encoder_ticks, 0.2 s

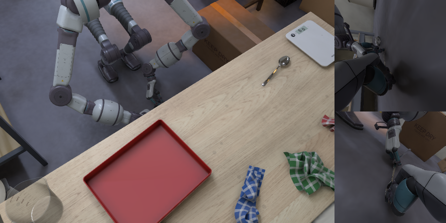R joints 75 40 -76 87 82 -45 -76, 545 -104 19, 0 -2 -100, -26 97 -2, 0, tips 30 54 100, 28 50 149, 8 54 93. L joints 82 32 -122 101 -43 -72 55, 475 69 28, 64 35 -68, -45 89 4, 0, tips 16 -52 150, 33 -56 153, 5 -68 156. Torso joints 18. Base. Camera 1401 -523 1790, -41 29 -87, 58 82 0
2902,2503,1180,3034,2985,1537,1178,0,30,54,100,28,50,149,8,54,93,2982,2417,665,3192,1563,1229,2670,0,16,-52,150,33,-56,153,5,-68,156,18,0,0,2048

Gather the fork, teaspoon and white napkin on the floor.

2897,2500,1180,3017,2990,1543,1157,0,30,55,100,28,49,149,8,54,93,2981,2421,663,3191,1550,1236,2684,0,17,-53,150,33,-59,154,6,-63,154,18,0,0,2048
